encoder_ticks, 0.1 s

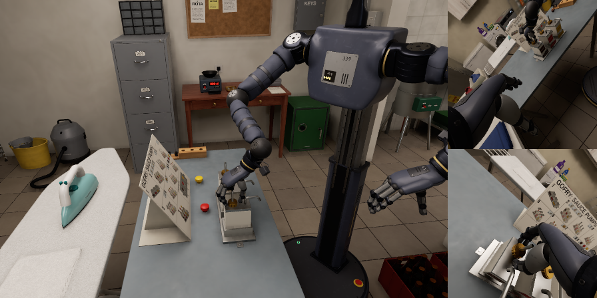R joints 52 20 -86 84 19 -84 101, 556 -91 150, -1 -1 -100, 87 -49 0, 39, tips 15 20 125, 24 74 126, 7 74 126, -10 40 66, -22 39 59. L joints 74 91 -91 109 114 -46 -51, 420 381 327, 0 0 -100, -57 82 0, 96, tips 15 12 123, 21 -106 124, 4 -106 125, -13 -107 122, -28 -104 102. Torso joints 935. Base. Camera 1128 551 807, -57 -68 -46, -76 65 -2
2644,2276,1071,2999,2261,1097,3202,39,15,20,125,24,74,126,7,74,126,-10,40,66,-22,39,59,2887,3080,1014,3292,3339,1523,1470,96,15,12,123,21,-106,124,4,-106,125,-13,-107,122,-28,-104,102,935,0,0,2048

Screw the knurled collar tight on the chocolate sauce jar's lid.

2644,2276,1072,2998,2261,1096,3204,33,15,25,125,24,68,126,7,69,126,-10,41,65,-21,40,59,2887,3080,1014,3293,3339,1523,1471,96,15,12,123,21,-106,124,4,-106,125,-13,-107,122,-28,-104,102,935,0,0,2048
